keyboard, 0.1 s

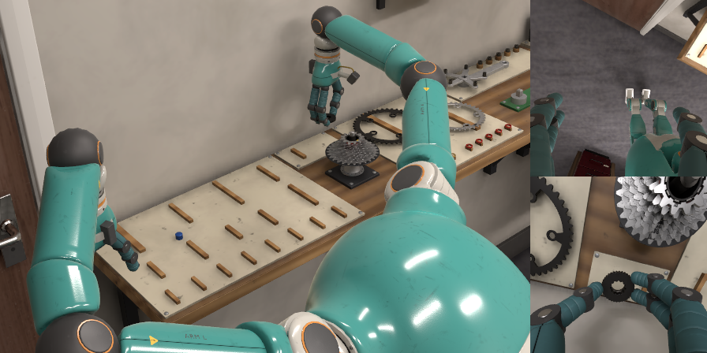R 102 971 1797, -1 100 0, -56 -1 -83, 32, tips 0 -27 145, 12 22 147, -12 22 146. L -280 807 980, 0 100 0, 50 0 87, 126, tips 0 75 145, 12 -74 147, -12 -74 147. Base. Camera 1913, -3 53 85, 100 5 0

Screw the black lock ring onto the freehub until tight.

R> d6 r11 s13 q9 x15
